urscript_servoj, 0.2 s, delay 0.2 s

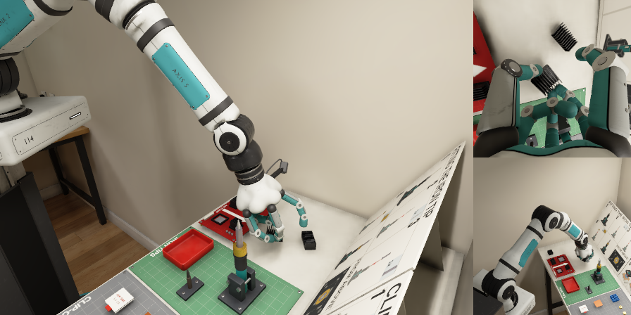R joints 8 54 89 3 18 85, 715 -91 880, 31 -3 -95, -10 -99 0, 27, tips 0 -39 146, 66 -21 147, 7 10 146, -7 10 146, 20 7 93. Torso joints 781. Base. Camera 692 -627 1324, -9 90 -42, 100 8 -5
servoj([0.1444, 0.9481, 1.5586, 0.0458, 0.3138, 1.4889])
rq_move(212)
set_thumb([0.000, -0.039, 0.146])
set_index([0.066, -0.021, 0.147])
set_middle([0.007, 0.010, 0.146])
set_ring([-0.007, 0.010, 0.146])
set_little([0.020, 0.007, 0.093])
set_torso([0.781])
set_base([0.000, 0.000, 0.0000])

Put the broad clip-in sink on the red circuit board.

servoj([0.1234, 0.9208, 1.6043, 0.3165, 0.3269, 0.9760])
rq_move(236)
set_thumb([0.000, -0.030, 0.144])
set_middle([0.004, 0.004, 0.143])
set_ring([-0.004, 0.004, 0.143])
set_base([0.000, 0.000, -0.0001])
